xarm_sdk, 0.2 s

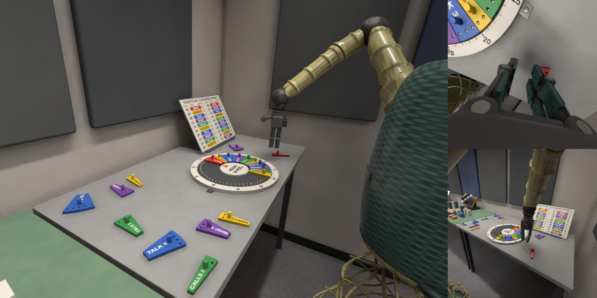R 530 -461 77, 0 1 -100, 14 -99 -1, 28. Camera 353 644 417, 36 -87 -33, -92 -40 5
arm.set_servo_cartesian([529.8, -461.4, 76.8, -179.5, 0.0, 7.9])
arm.set_gripper_position(216)

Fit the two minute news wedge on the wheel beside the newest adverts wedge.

arm.set_servo_cartesian([532.8, -502.3, 74.4, -179.8, 0.3, -12.1])
